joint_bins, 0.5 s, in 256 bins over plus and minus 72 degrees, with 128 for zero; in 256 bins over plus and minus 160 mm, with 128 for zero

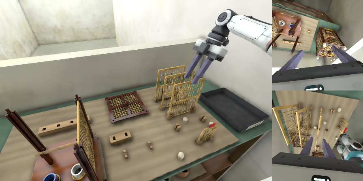R joints 105 60 -99 48 115 -100 -95, 510 -490 269, 3 37 -93, -100 8 0, 42. L joints 142 82 -90 129 101 -114 65, 341 383 430, 47 18 -87, -35 94 0, 128. Torso joints 405. Base. Head -25 37. Camera 149 -37 588, 72 -34 -60, -42 -91 0

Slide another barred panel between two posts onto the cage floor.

119 131 129 132 129 136 126 84 128 128 128 128 128 128 128 255 128 128 128 128 128 128
